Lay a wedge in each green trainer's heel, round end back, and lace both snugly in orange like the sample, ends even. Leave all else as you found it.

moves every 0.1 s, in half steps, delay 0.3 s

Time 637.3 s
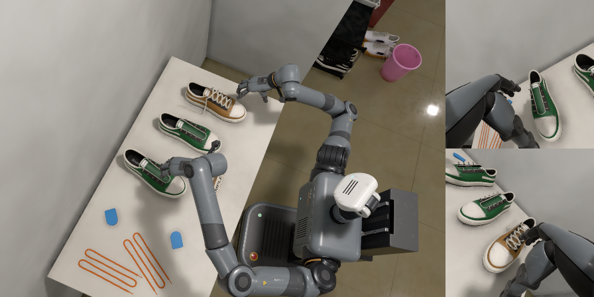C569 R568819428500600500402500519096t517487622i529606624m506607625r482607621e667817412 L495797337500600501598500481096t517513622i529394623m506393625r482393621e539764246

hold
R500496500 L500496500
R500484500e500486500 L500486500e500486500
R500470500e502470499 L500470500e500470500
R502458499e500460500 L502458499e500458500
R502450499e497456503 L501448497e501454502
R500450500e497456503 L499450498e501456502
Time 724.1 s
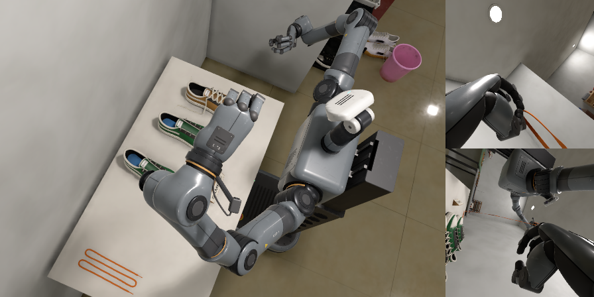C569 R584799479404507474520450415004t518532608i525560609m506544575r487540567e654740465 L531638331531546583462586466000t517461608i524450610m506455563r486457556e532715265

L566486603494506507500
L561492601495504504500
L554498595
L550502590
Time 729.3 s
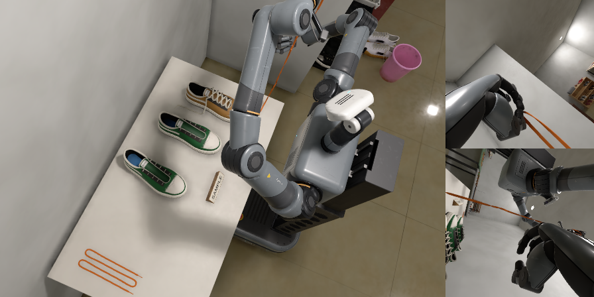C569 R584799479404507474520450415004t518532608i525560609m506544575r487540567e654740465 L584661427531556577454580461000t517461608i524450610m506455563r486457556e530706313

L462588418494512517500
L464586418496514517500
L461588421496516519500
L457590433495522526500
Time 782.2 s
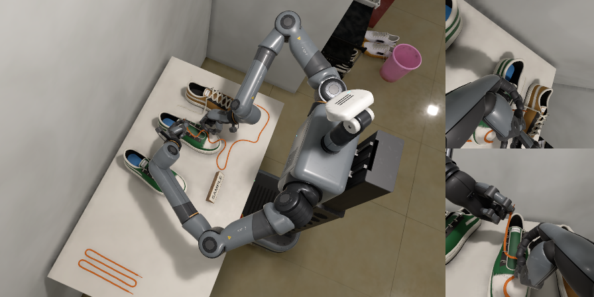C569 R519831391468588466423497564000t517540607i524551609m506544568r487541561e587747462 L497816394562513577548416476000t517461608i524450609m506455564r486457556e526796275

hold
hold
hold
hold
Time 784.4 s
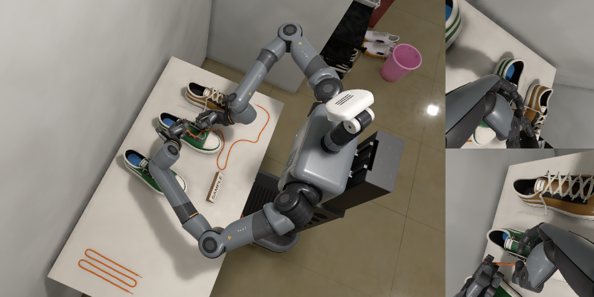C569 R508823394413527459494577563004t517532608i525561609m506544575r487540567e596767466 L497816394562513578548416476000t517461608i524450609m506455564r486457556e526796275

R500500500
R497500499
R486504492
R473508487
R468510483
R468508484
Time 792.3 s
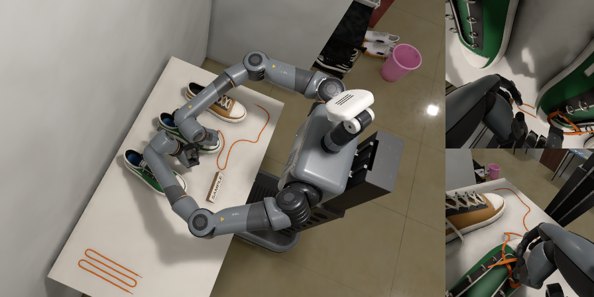C569 R517839387475594524596527497000t517539608i524551610m506545564r486543556e561770433 L512838369581542541508423563003t518468608i525439609m506457575r487460567e516784288

hold
R497500503 L499500496
R495500508 L496500491
R492502512 L496500489
R491502510 L496500491
R492502507496504495500 L496500491
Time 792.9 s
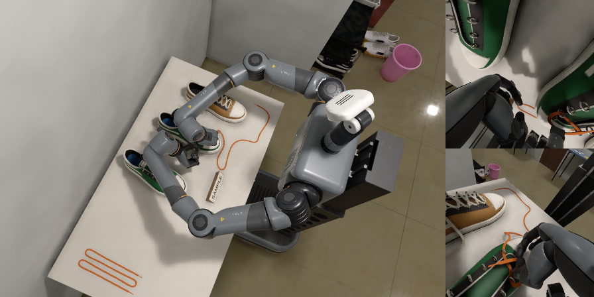C569 R516839388475594524596527497000t517539608i524551610m506545564r486543556e561770433 L512838368581542541508423563003t518468608i525439609m506457575r487460567e516784287

R492502507494508490500 L496500491
R490504506491514482500 L497500493
R489504504488520475500 L498500494
R487504505486526480500
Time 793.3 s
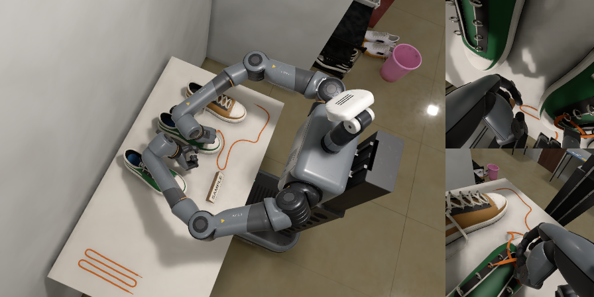C569 R514839390479595522597523493000t517539608i524551610m506545564r486543556e561771433 L511838366581542541508423563003t518468608i525439609m506457575r487460567e517783286

R487504510485532489500
R487502511485532495500
R488498513489530498500
R489496515494526500500
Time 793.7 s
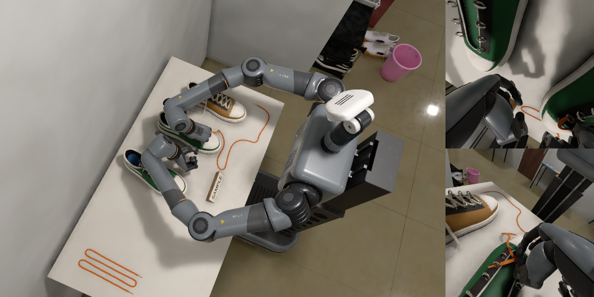C569 R512840391497599513595507470000t517539608i524551610m506545564r486543556e561775429 L510838365581542541508423563003t518468608i525439609m506457575r487460567e517783285

R491494514498518501500
R495496508500510500500
hold
hold
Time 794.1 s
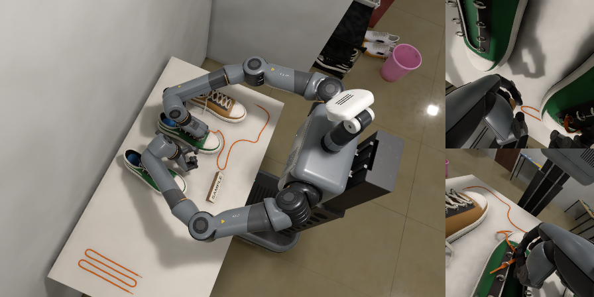C569 R510840394499600509589505455000t517539608i524551610m506545564r486543556e562776432 L510838365581542541508423563003t518468608i525439609m506457575r487460567e517783285

hold
hold
hold
hold
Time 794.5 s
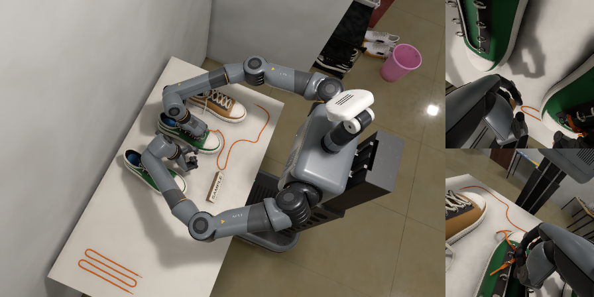C569 R509839394500600509588505453000t517539608i524551610m506545564r486543556e562776432 L510838365581542541508423563003t518468608i525439609m506457575r487460567e517783285

hold
hold
hold
Lt500497500i500503500
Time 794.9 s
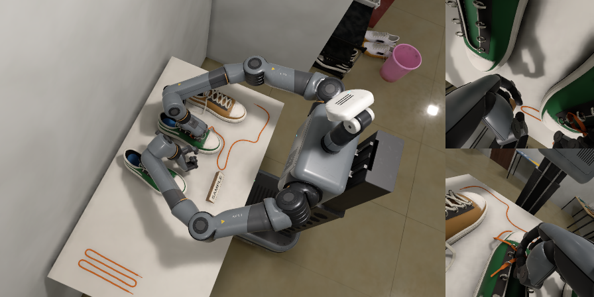C569 R509839394499600509588505454000t517539608i524551610m506545564r486543556e562776432 L510838365581542541508423563003t518468608i525439609m506457575r487460567e517783285

Rt501503498i500498497m500499502r500499502 Lt500494500i500505500
Rt500498499i500505499m500500506r500497506
Rt500493499i501509499m500499510r500498506 Li500505500
Rt500492500i501509500m500500509r500498507 Lt500497500i500505500
Rr500500506 Lt500497500i500505500
Rt500498500 Lt500497500
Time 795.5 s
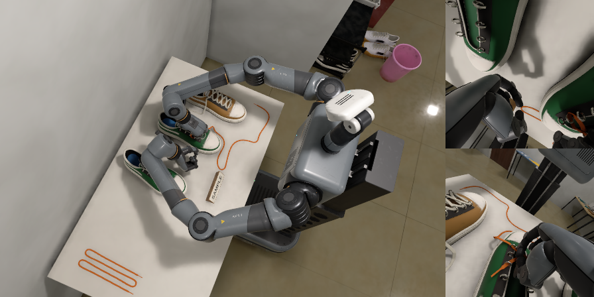C569 R509839394499600509588505454000t517538607i525555608m506544569r487541561e562776432 L510838365581542541508423563000t518463608i525445609m506457575r487460567e517783285

Rr500500502 Lt500499500i500501500
R500496500 Lt500498498i500503498m500500499r500500499
R499480503498500501500 Lm500500497r500500497
R498464505495498504500 L499498503501504504500t500498499
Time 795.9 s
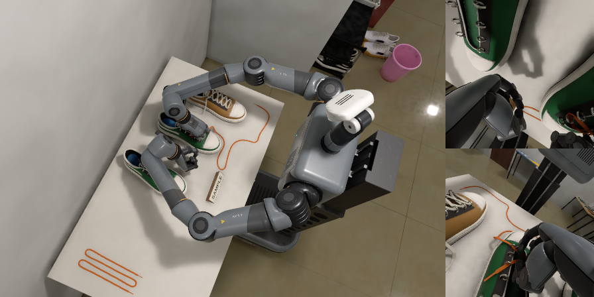C569 R509839394499600509588505454004t517532607i525561609m506544575r487541567e562776432 L510838365581542541508423563000t518461608i524448610m506457575r487460567e517783285

R498466516485496512500 L498492516506518521500m500500497r500500497
R497476525474494521500 L498484529511534541500m500500497r500500498
R498482533468494528500 L499482537513542551500m500500497r500499498
R499486535464492529500 L499482537514542553500e490472506
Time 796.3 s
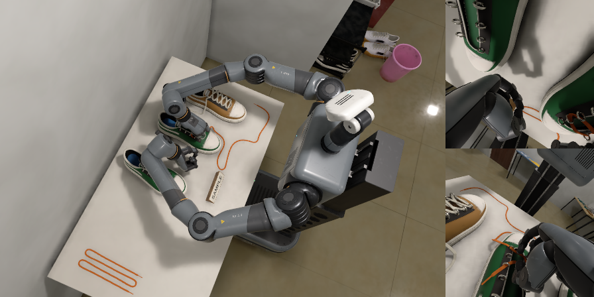C569 R509834395495600504589506455004t517532607i525561609m506544575r487540567e564774436 L510838366580546538516422561000t517461607i524449609m506457572r487460564e516782286

R498488533464492529500 L499482535514542553500e493474503
R494488530464492529500 L497482531514542553500
R494488530464492529500 L500482532516542552500
R496490527465494526500 L502484532516542552500
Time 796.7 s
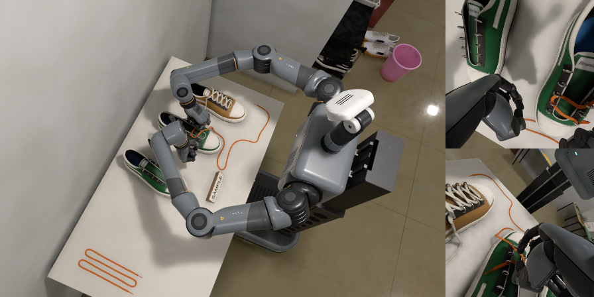C569 R508831401477596481589513457004t517532607i525561609m506544575r487540567e575776450 L509835373569569522556430544000t517461607i524449609m506456570r487459562e514775288

R496494519479496517500 L502486532516542552500
R498498507 L502488532513542551500
L502498532513542551500m500500499
L504510533516542552500
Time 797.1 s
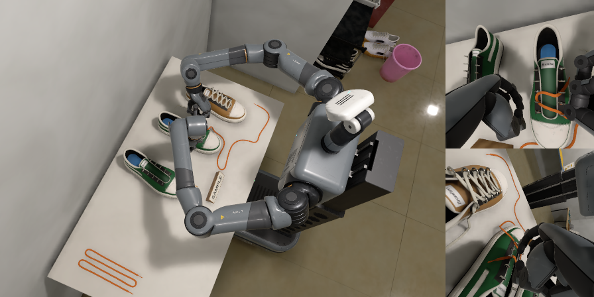C569 R506828406460581458588521457004t517532607i525561609m506544575r487540567e585780456 L508832379543590513589456513000t517461607i524449609m506457569r487459562e512769287

L505516535516542552500
L507518534515542550500
L505520530513536544500
L503524525512530536500
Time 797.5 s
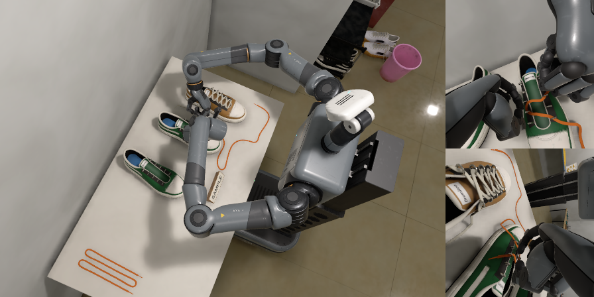C569 R506828406460581457588521457004t517532607i525561609m506544575r487540567e584780456 L508833387510598515598493479000t517460607i524449609m506456569r487459562e512768288

L499530515508518521500
L497532508503506507500
L489522504t501497499i500503499
L485508506t501496498i500505498m500499499r500500498
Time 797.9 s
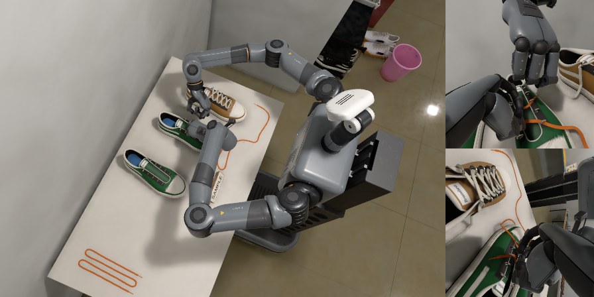C569 R506828406460581457588521457004t517532607i525561609m506544575r487540567e584780456 L508838393485596524587524456000t517460607i524449609m506457569r487459562e512771289

L482498505m500500497r500500497
L482494505t501496498
L488496502m500500497r500499497
hold
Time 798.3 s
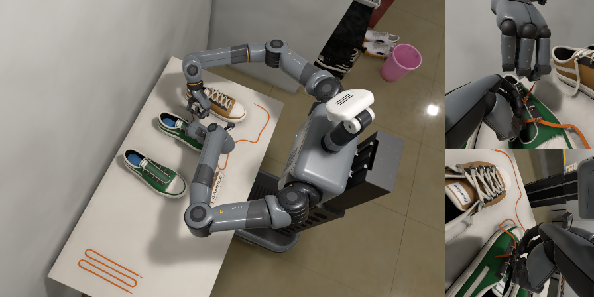C569 R506828407460581457588521457004t517532607i525561609m506544575r487540567e584780456 L505841395484596525586526455000t517460607i524450609m506456568r487459561e513772290

Lm500499498r500499498
hold
hold
hold
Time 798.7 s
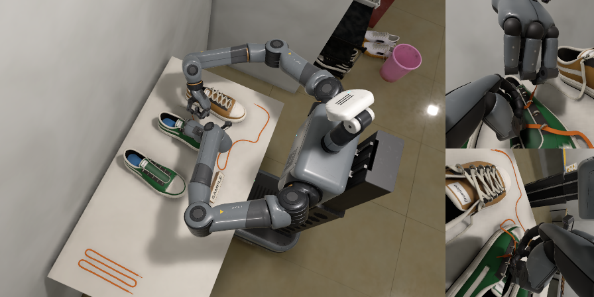C569 R506828406460581457588521457004t517532607i525561609m506544575r487540567e584780456 L503841395484596525586526456000t517460607i524450609m506456565r487458557e512771290

Lt501495498
hold
R503506501507498502500
R507522506520494503500
R507532508527494503500 Li500505497
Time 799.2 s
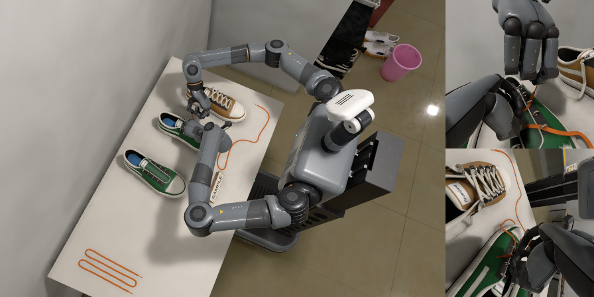C569 R506828406460581457588521457004t517532607i525561609m506544575r487540567e584780456 L503841395484596525586526456000t517460607i524450609m506455564r486457557e512771290

R504532505522496502500
R497528499513496501500
R494526496506498500500 L500500500
R492520495
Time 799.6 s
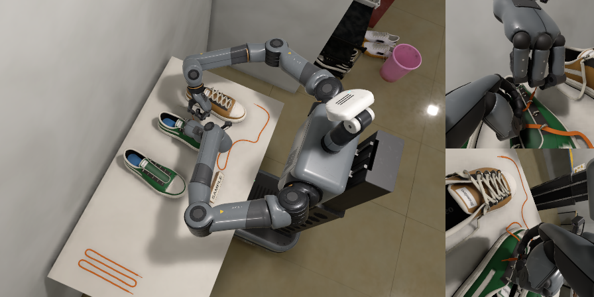C569 R507833408460585467589528464004t517532607i525561609m506544575r487540567e584778456 L503841395484596525586526456000t517460608i524450609m506455564r486457557e512771290

R493516494
R496510495
hold
hold
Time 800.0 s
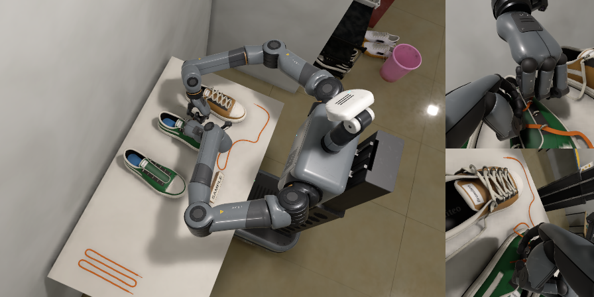C569 R505838407460587470589529466004t517532607i525561609m506544575r487540567e581779454 L503841395484596525586526456000t517460608i524450609m506455564r486457557e512771290

R500500500
hold
Rt500505500i500495500
hold
Ri500495500
Rt500503500i500495500
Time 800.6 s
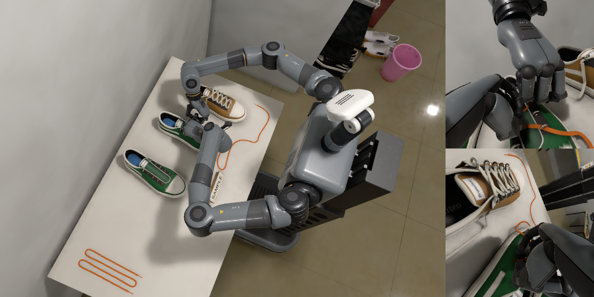C569 R505839407460587470589530466004t517532607i525561609m506544575r487540567e581780454 L503841395484596525586526456000t517460608i524450609m506455564r486457557e512771290

Ri500495500
Rt500503500i500495500
Rt500503500 L501492497
Rt500504500 L504474494502498499500
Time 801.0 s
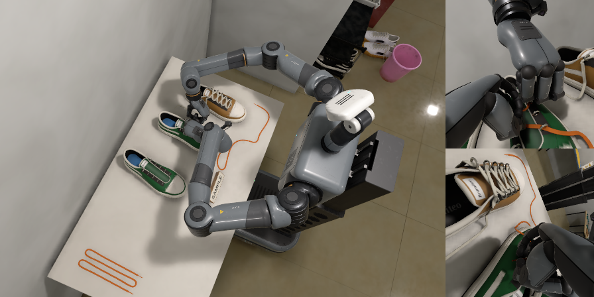C569 R505839407460587470589530466000t517538607i524553609m506544575r487540567e581780454 L503841395484596525586526456000t517460608i524450609m506455564r486457557e512771290

R501496502500496504500t500500499i500498499 L507464491507494495500
R505486507500490511500t501503498i500495497m500500498r500500498 L514466486513486489500
R504482509501482519500t501504497i500494496m500500497r500500497 L521474483519480484500
R502482510501472530500r500500497 L526480484524474480500
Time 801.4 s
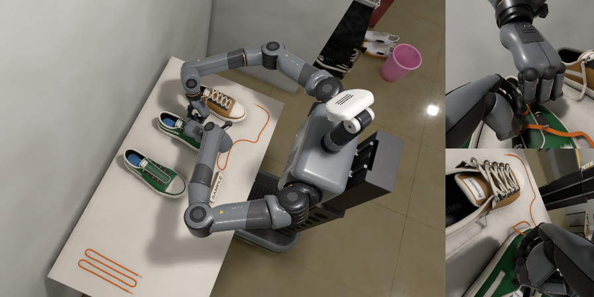C569 R505839407460587470589530466000t517540608i524551610m506544575r487540567e581780454 L504837394484595526587526457000t517460608i524450609m506455564r486457557e512769288

R498484511499466537500t501502500i500498499m500500497r500500497 L528484485527472477500t501498499i500502499
R496484512500464539500m500500497r500500497 L530484484527470477500m500500502r500501502
R494484511501462540500m500500497 L525486486522476481500m500501503r500501503
R494482507499462541500r500501498 L512492493511488489500t500498499m500501504r500501503
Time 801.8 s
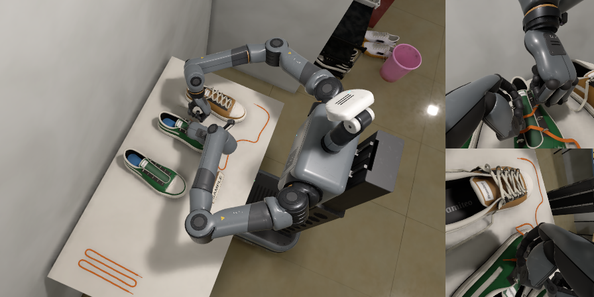C569 R505835409449577461586549484000t517539607i524550609m506544572r487540564e587778459 L510831391493591541596517478000t517460608i524450609m506455564r486457557e514772282

R493480505499462541500r500501499 Lr500500502
R491482505500462539500t500502499i500498499 Lm500500502r500500502
R491482504500462539500 Li500501499
R491480499499462541500
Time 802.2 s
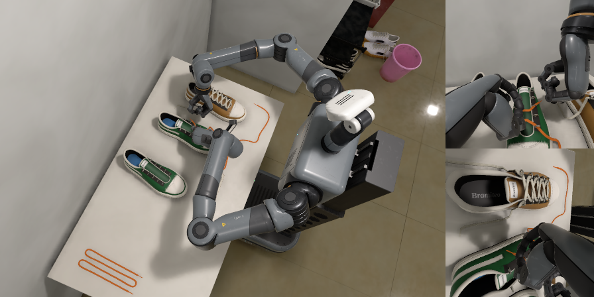C569 R503831410441562448571570504000t517539608i524550609m506544569r487541561e595777463 L513829389496587549599510491000t517461608i524450609m506456567r487459560e515774279

R492480497499462541500
R490478495501462540500t501501499
R489480494501462540500i500499499
R489482494499462541500
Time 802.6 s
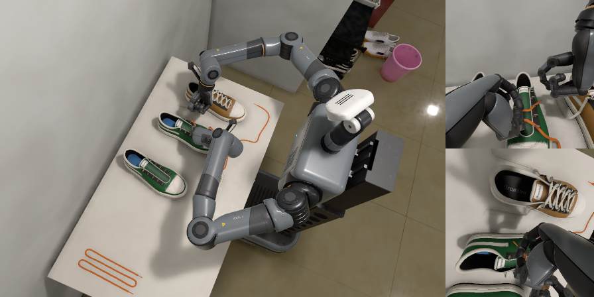C569 R501826410443545431543588521000t517539608i524550609m506544569r487541561e602779466 L513829389496587549599510491000t517460607i524449609m506456568r487458561e515774279

R488482492499462541500
R487482490499462541500
R487482488499462541500
R486482486499462541500
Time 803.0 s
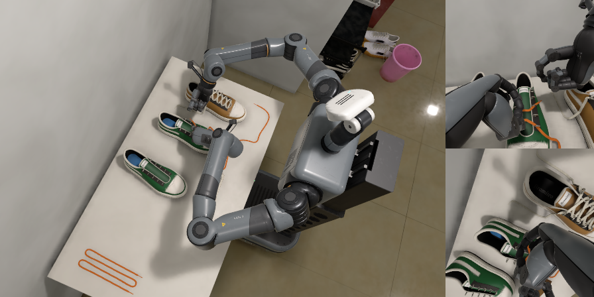C569 R499821408456527415503596529000t517539607i524550609m506544569r487541561e605782466 L513829389496587549599510490000t517460607i524449609m506456568r487458561e515774279

R486482486501462540500
R485484484501462540500i500498499
R489486487500470534500
R495494493498486518500
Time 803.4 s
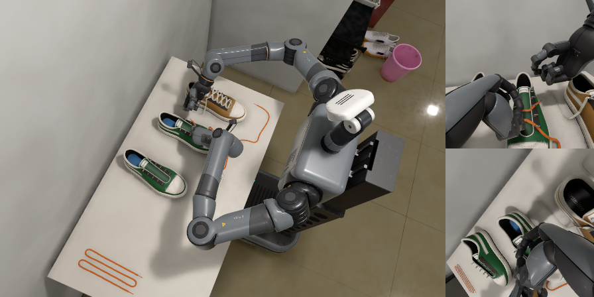C569 R497816405475517405466591525000t517539607i524550609m506544569r487541561e605789463 L513829389496587549599510490000t517460607i524449609m506456568r487458561e515774279

R499498498500496504500
hold
hold
Rt500501499i500499499m500500501r500500501
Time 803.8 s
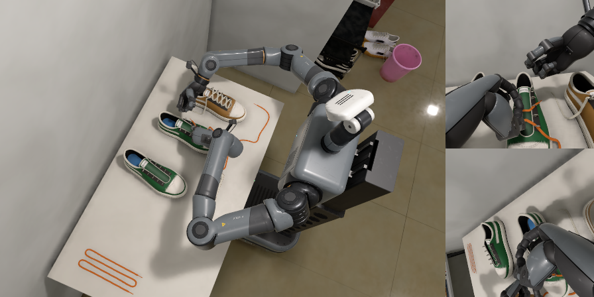C569 R495815403487514402449584519000t517539607i524550609m506544569r487541561e603792461 L513829389496587549599510490000t517460607i524449609m506456568r487458561e515774279

Rt500498500i500504500m500500503r500500503
Rt500494500i501509500m500500505r500499505
Rt500493500i501510500m500500505r500499505
hold
Rt500498500i500503500
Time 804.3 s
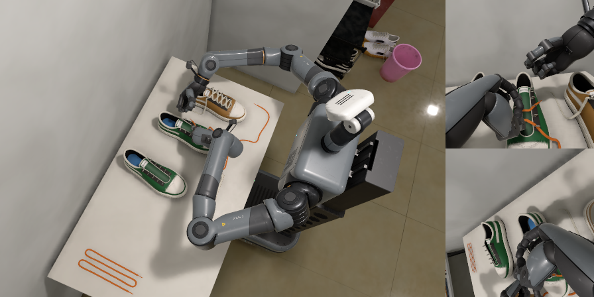C569 R495815403487514402449584519000t517537607i525554609m506544571r487541563e603792461 L513829389496587549599510490000t517460607i524449609m506456568r487458561e515774279

hold
hold
R500490500 L495500491494506507500
R501472502499502496500 L483500472478522519500
R501470504499510487500 L477504474466532528500
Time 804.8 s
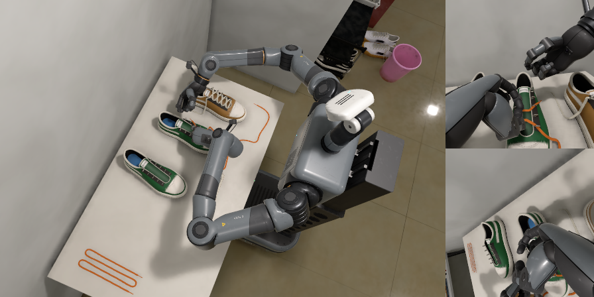C569 R496815403487514402449584519004t517532607i525561609m506544574r487540567e603792461 L513829389496587549599510490000t517460607i524449609m506456568r487458561e515774279

R507488502499522475500 L484514504468532528500
R510506505497530465500 L493526533474526521500
R513514506497532458500 L500534545480518514500
R512514504496532457500 L500534539488510509500e496526545
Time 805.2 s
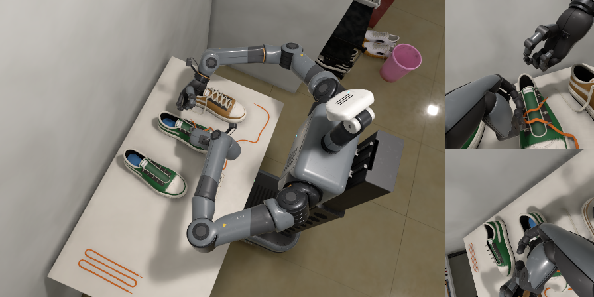C569 R496810403480515403460589522004t517532607i525561609m506544575r487540567e603788463 L509831386488594532592523468000t517460607i524449609m506456568r487458561e514768280

R511514502497532458500 L499534520
R512514498499532458500 L496526506
R511512500499532458500 L488512502
R511512502497534458500 L482500505
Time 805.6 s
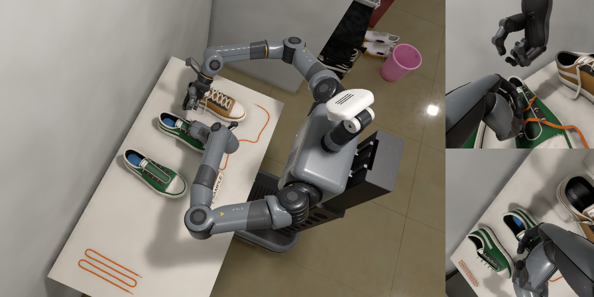C569 R498813405464520409491597524004t517532607i525561609m506544575r487540567e603783465 L509838393484596524587525458000t517460607i524449609m506456568r487458561e513772289

R511514502497534458500 L481496505
R511512500497532458500 L484496504i500502498
R509510501497532458500 Lt501496498i500504497
R509512501497532458500 Lt501495498i499505497m500500498r500500498
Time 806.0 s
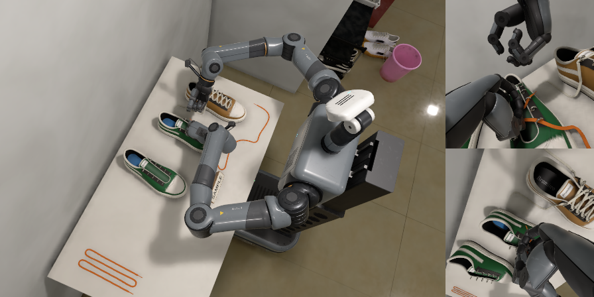C569 R500816405450531419526594520004t517532607i525561609m506544575r487540567e601778465 L506840394484596524587526458000t517460607i524449609m506456568r487458561e513773289

R509512501497532458500 Lm500500497r500500497
R509512501499532458500
R509510501499532458500 Lm500500497r500499498
R507510502497532458500 Lt501497499i500503499m500499498r500499498
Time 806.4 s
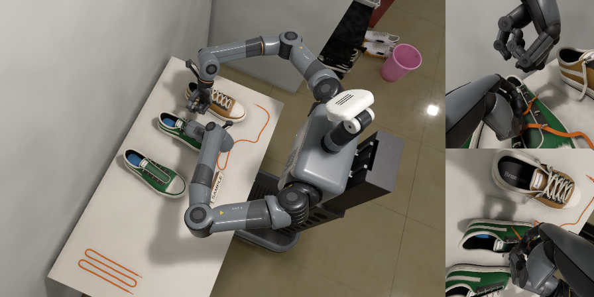C569 R501819406444545431558581507004t517532607i525561609m506544575r487540567e596776464 L504839394484596524587526458000t517460607i524450608m506456567r487458560e513772289

R506512500497534458500 Lt501499499i500501499m500499500r500499500
R507512502497534458500 Lm500500502r500501502
R507512502497532458500 Lt501499499m500500503r500501503
R507512502497532458500 Li500501499m500501503
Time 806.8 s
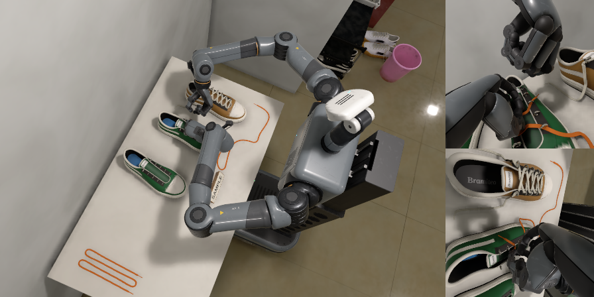C569 R503822406445561443580559488004t517532607i525561609m506544575r487540567e590776462 L504839394484596524587526458000t516460607i524450609m506456564r486458557e513772289

R506512500497532458500
R504510500498526467500 Lr500500501
Lm500500501
R500500500499504498500
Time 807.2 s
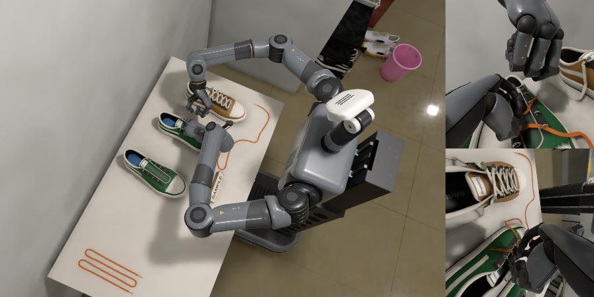C569 R505826407455576454588531465004t517532607i525561609m506544575r487540567e586777458 L504839394484596524587526458000t517460607i524449608m506456567r487458560e513772289

hold
R500500500500500500500
R500500500
hold
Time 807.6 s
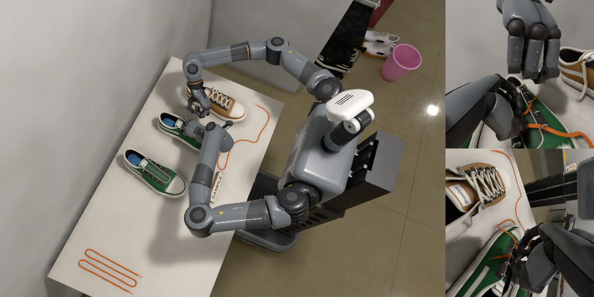C569 R506827407459580457587521456004t517532607i525561609m506544575r487540567e585777458 L504839394484596524587526458000t517460607i524449608m506456569r487458561e513772289

R501508502498500501500
R500526506493498505500
R501542508490498508500
R500546511488498509500
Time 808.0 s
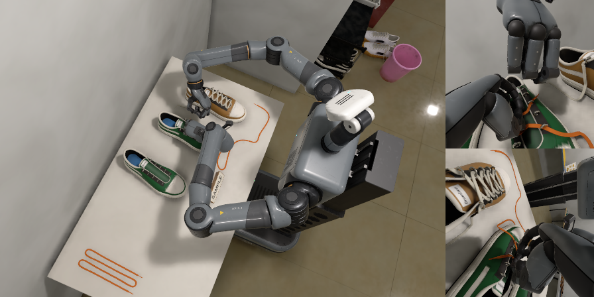C569 R506827407459580457588521457004t517532607i525561609m506544575r487540567e585777457 L504839394484596524587526458000t517460607i524449608m506456569r487458561e513772289

R499542509488498507500
R497536503491498505500
R494530496495498504500
R492522490
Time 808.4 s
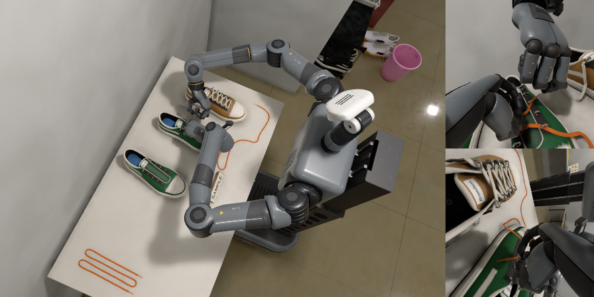C569 R505837409456574449587522456004t517532607i525561609m506544575r487540567e587783457 L504839394484596524587526458000t517460607i524449608m506456569r487458561e513772289

R491518488
R490514491
R493508494
R497502497
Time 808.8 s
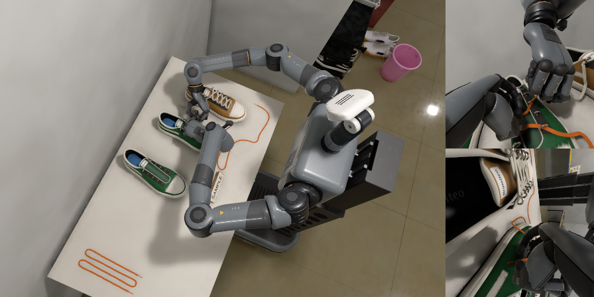C569 R504842408455572447587523457004t517532607i525561609m506544575r487540567e586786455 L504839394484596524587526458000t517460607i524449608m506456569r487458561e513772289

hold
hold
R500502500
R499502498
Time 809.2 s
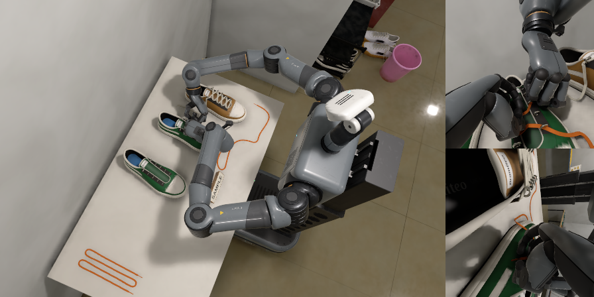C569 R503843407455572447587523457004t517532607i525561609m506544575r487540567e585786454 L504839394484596524587526458000t517460607i524449608m506456569r487458561e513772289

hold
hold
hold
Rt500506500i499495500
hold
